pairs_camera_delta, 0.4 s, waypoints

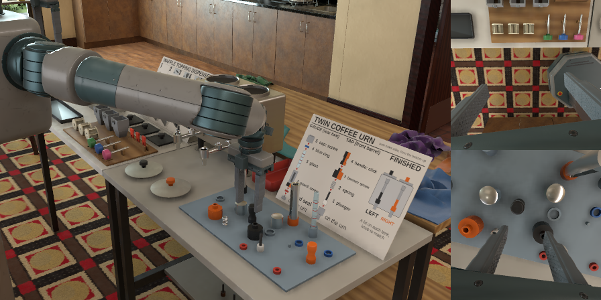R 66 149 1370, -1 91 42, 69 30 -65, 61. L -651 -413 1798, -1 91 41, 71 29 -64, 128. Base. Camera 790, 1 -91 -41

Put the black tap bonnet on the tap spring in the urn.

R: position x=+19 y=+31 z=-26 rotation rx=-0.2 ry=-0.6 rz=-0.7 | L: position x=+0 y=+0 z=+0 | base forward=+0 left=+0 turn_left=+0.0
